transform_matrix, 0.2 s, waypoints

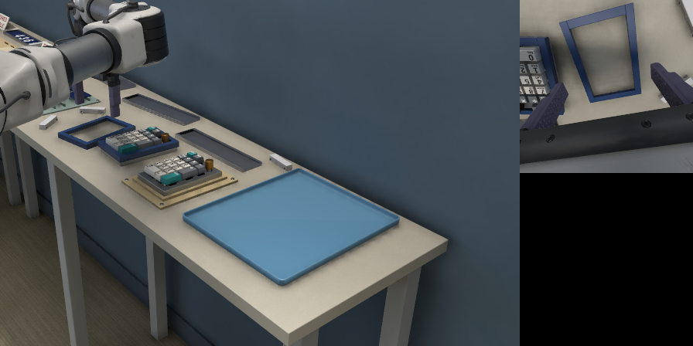R 553 559 71, -1 0 -100, -42 91 0, 110. Base. Camera 225 -798 593, 43 78 -45, 88 -47 3
matrix: -0.908 -0.418 -0.007 0.553 -0.418 0.908 -0.002 0.559 0.007 0.001 -1.000 0.071; gripper: 0.110
base: 0.000 0.000 0.000

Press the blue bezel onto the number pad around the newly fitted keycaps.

matrix: -0.908 -0.418 0.000 0.549 -0.418 0.908 0.001 0.558 -0.001 0.000 -1.000 0.052
